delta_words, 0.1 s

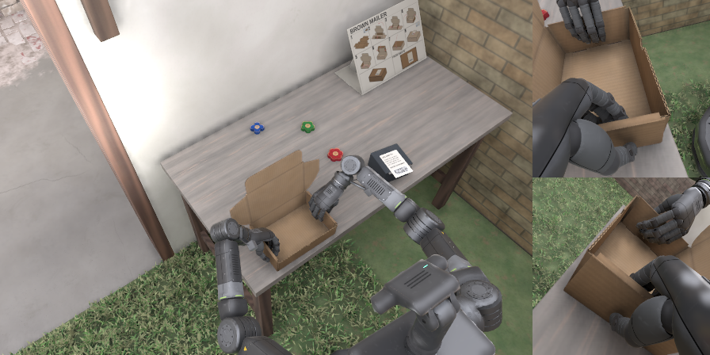R 164 1343 786, -13 99 -10, -76 -16 -63, 4, tips 14 39 123, 20 58 125, 5 58 125, -13 57 122, -27 60 109. L -26 1333 630, 27 91 -33, -71 -4 -70, 19, tips 15 -30 124, 21 -64 125, 4 -64 125, -13 -65 122, -27 -67 109. Base. Camera 2153, -3 81 58, 100 3 0

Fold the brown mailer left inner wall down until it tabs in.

R down 2 tipaway 0 close 4t497511496i500489496m500496498r500498500l500500500 L right 1 down 2 away 1 tipnear 5 ccw 1 tipright 1 open 1t500499500i500500500m500501501r500501500l500500500 B500500500
